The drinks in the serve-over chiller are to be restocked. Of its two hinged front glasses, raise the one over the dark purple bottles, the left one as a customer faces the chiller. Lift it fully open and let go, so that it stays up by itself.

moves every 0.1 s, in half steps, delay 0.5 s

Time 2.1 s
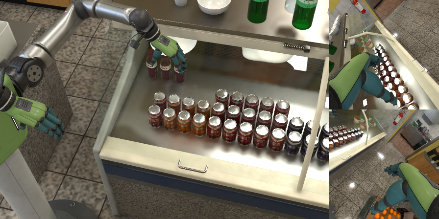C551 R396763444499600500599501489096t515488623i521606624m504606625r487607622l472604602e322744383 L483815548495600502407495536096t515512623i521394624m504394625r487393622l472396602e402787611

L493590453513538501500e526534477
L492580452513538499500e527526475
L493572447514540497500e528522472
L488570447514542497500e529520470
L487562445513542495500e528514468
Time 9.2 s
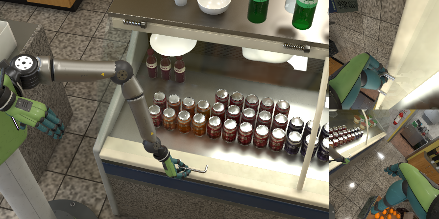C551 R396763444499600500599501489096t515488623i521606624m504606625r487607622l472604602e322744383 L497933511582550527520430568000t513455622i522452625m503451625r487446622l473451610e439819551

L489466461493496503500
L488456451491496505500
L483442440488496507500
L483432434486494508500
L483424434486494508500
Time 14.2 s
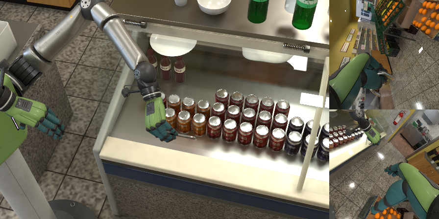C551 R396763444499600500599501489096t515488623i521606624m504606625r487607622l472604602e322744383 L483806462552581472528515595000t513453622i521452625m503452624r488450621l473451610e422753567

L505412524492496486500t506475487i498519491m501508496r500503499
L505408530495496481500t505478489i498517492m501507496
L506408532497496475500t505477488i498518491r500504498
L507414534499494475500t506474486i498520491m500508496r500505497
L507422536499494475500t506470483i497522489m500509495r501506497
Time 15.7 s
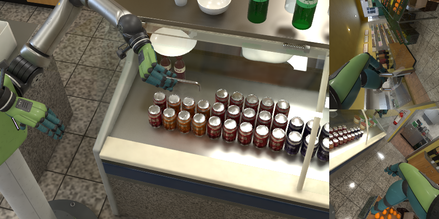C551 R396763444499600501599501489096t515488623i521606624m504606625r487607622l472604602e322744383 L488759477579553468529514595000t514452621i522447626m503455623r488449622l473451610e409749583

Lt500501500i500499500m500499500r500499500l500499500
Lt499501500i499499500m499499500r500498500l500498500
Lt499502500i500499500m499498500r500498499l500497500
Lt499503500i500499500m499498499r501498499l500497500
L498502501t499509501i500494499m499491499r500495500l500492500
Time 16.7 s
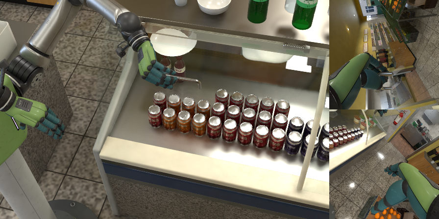C551 R396763444499600500599501489096t515488623i521606624m504606625r487607622l472604602e322744383 L488757479580551470528512595000t515453621i522443627m503452624r487446622l473448610e408748583

Li500505500
Li500503500
L500498500t501504500i500497500m500496500r500496500l500496500
L499484503t501508500i500492500m500492500r500492500l500492500
L498466505
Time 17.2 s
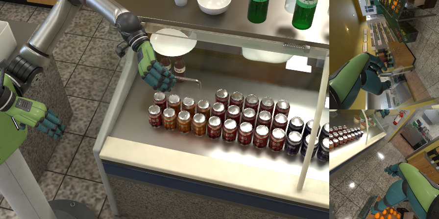C551 R396763444499600500599501489096t515488623i521606624m504606625r487607622l472604602e322744383 L487758479581552471528511595025t515471624i521430625m503433625r487436621l473433610e408747583

L492448507t500505500
L487436509
L476430511
L467432515
L461438515
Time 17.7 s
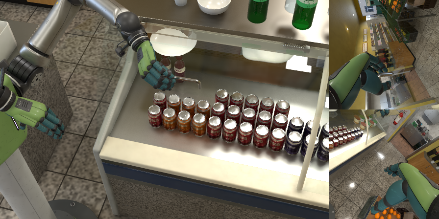C551 R396763444499600500599501489096t515488623i521606624m504606625r487607622l472604602e322744383 L487756479581552471527511596028t515474624i521432625m504431625r487431622l472429610e408747582

L460450513
L464462512
L471474509
L484486504
hold
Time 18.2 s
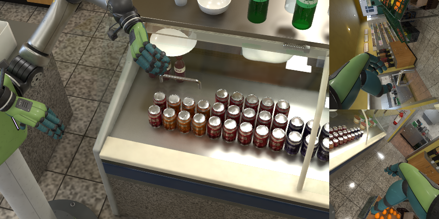C551 R396763444499600500599501489096t515488623i521606624m504606625r487607622l472604602e322744383 L483741481580552471528511595038t515479624i521427625m504427625r487427622l472425610e405744582

hold
hold
hold
hold
hold
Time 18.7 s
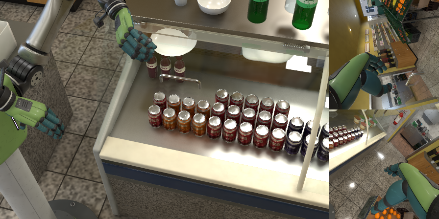C551 R396763444499600500599501489096t515488623i521606624m504606625r487607622l472604602e322744383 L474730485581551471527511596038t515479624i521427625m504427625r487427622l472425610e401742584

hold
hold
hold
hold
hold
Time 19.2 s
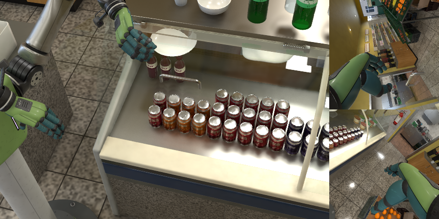C551 R396763444499600500599501489096t515488623i521606624m504606625r487607622l472604602e322744383 L474730484581552471527511596038t515479624i521427625m504427625r487427622l472425610e401742584

hold
hold
hold
hold
hold
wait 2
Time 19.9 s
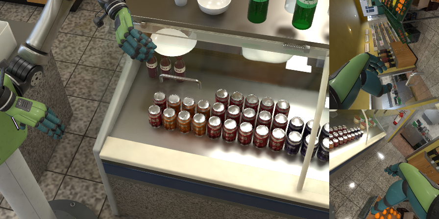C551 R396763444499600500599501489096t515488623i521606624m504606625r487607622l472604602e322744383 L474730484581552471527511596038t515479624i521427625m504427625r487427622l472425610e401742584

hold
hold
hold
hold
hold
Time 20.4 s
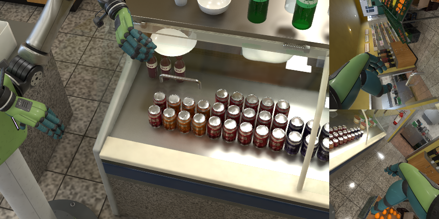C551 R396763444499600500599501489096t515488623i521606624m504606625r487607622l472604602e322744383 L474730484581552471527511596038t515479624i521427625m504427625r487427622l472425610e401742584

done
